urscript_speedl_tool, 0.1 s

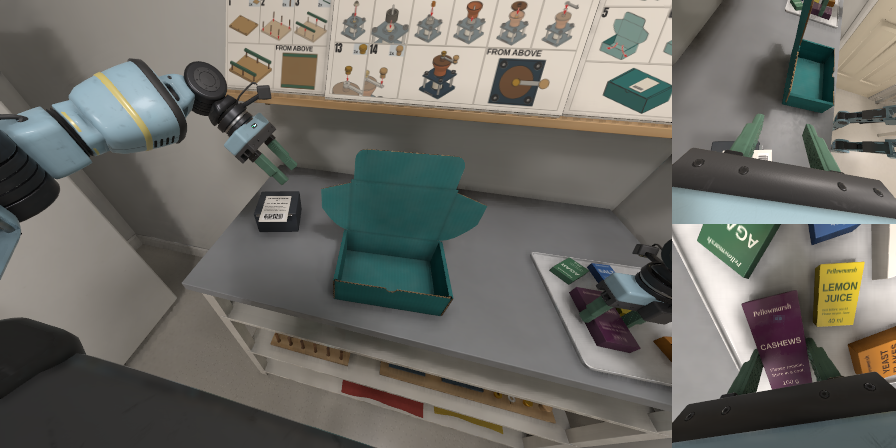R 568 491 225, 1 100 0, 97 -1 -23, 57. L -111 281 469, 65 74 -13, -18 -2 -98, 55. Base. Head 14 44. Camera 516, 0 69 72, 100 0 0

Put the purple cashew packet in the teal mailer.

speedl(in_tool([-0.003, -0.009, -0.170, 0.00, 0.00, 0.00]), a=5) # right
rq_move(136) # right
speedl(in_tool([0.000, 0.000, 0.000, 0.00, 0.00, 0.00]), a=5) # left
rq_move(128) # left
set_base([0.000, 0.000, 0.00])
set_head([0.00, 0.00])
